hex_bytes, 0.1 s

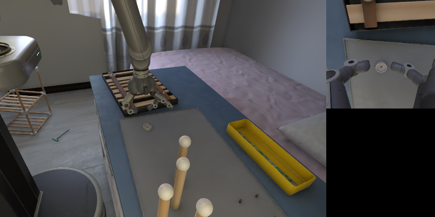R -54 519 712, 4 100 2, 93 -5 36, 43, tips 0 -35 158, 30 123 158, 0 32 160, -30 125 157. Base. Camera 1366, 4 57 82, 100 -7 0

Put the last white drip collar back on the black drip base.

75A81B895804800834B71800800800800800800800800800800800800800800800
